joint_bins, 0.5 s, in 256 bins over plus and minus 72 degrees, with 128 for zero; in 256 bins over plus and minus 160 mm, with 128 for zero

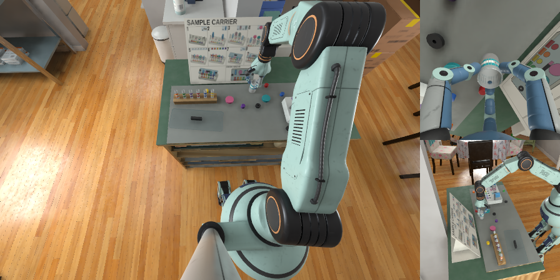R joints 6 44 75 0 53 -7, 586 -63 889, 0 -1 -100, 100 2 0, 34, tips 0 -25 146, 22 12 146, -21 12 146. Torso joints 270. Base. Camera 29 207 1493, 36 -2 -93, -4 -100 0

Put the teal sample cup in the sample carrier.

128 124 127 128 132 132 34 128 128 128 128 128 128 128 128 128 128 128 128 128
